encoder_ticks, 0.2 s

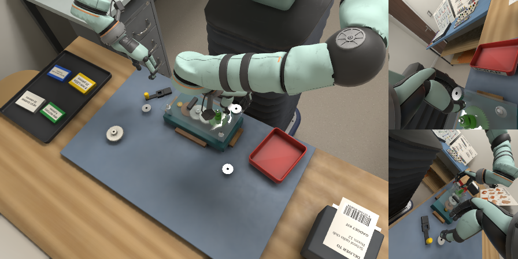R joints 61 71 -71 113 121 -55 -33, 392 -171 959, 0 0 -100, 0 100 0, 35, tips 13 16 105, 18 63 106, 3 63 106. L joints 81 29 -90 90 149 -122 -96, 355 88 919, 0 0 -100, 83 -56 0, 31, tips 12 -17 104, 18 -61 105, 4 -61 105. Torso joints 311. Base. Camera 734 285 1558, -37 -34 -86, -55 83 -10
2745,2855,1241,3336,3430,1420,1677,35,13,16,105,18,63,106,3,63,106,2974,2381,1027,3070,3741,661,953,31,12,-17,104,18,-61,105,4,-61,105,311,0,0,2048

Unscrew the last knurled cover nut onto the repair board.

2745,2854,1241,3336,3430,1420,1677,35,13,15,105,18,63,106,3,63,106,2975,2379,1025,3073,3737,657,953,31,12,-17,105,18,-61,105,4,-61,105,311,0,0,2048
